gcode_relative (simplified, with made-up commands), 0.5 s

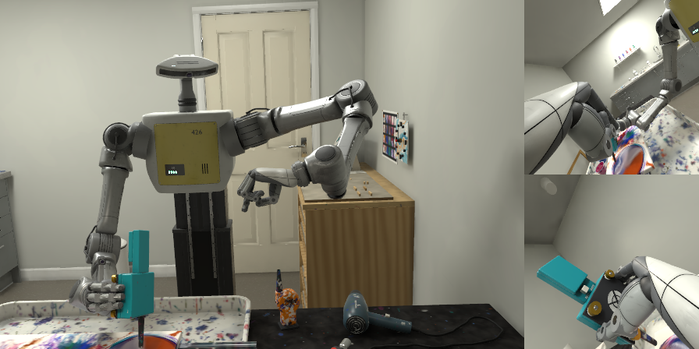R 726 -31 1014, 26 96 11, 90 -28 34, 86, tips 10 1 134, 25 104 137, 7 102 136, -11 103 132. L 564 221 1150, 0 -57 -82, 0 82 -57, 0, tips 23 -48 86, 19 -52 135, 7 -47 80, -11 -43 71. Base. Camera 1649 283 1437, -98 -2 -18, -1 100 -4

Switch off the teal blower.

T1 G91 G1 X1.0 Y-3.5 Z-0.8 A4.0 B0.9 C0.6 S71.3
